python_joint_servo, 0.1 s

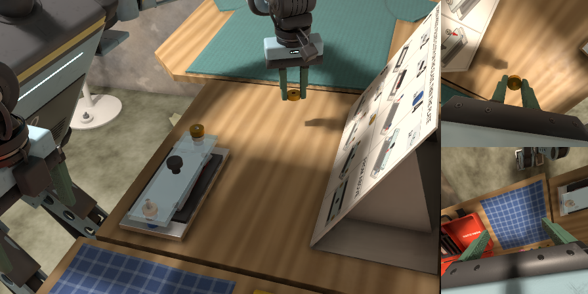R joints 135 63 -73 133 113 -106 74, 359 -261 192, 0 0 -100, 0 100 0, 110. L joints 124 60 -86 107 -89 94 -17, 504 321 76, 1 0 -100, -90 -44 -1, 28. Torso joints 305. Camera 799 -549 635, -39 70 -60, 90 42 -9
right.servo_j([2.360, 1.094, -1.268, 2.318, 1.980, -1.851, 1.297])
right.gripper.move(0.110)
left.servo_j([2.162, 1.047, -1.502, 1.873, -1.553, 1.638, -0.292])
left.gripper.move(0.028)
torso.move(0.305)

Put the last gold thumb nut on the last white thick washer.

right.servo_j([2.364, 1.093, -1.265, 2.316, 1.984, -1.854, 1.298])
left.servo_j([2.203, 1.007, -1.519, 1.916, -1.520, 1.647, -0.041])
left.gripper.move(0.024)
torso.move(0.304)
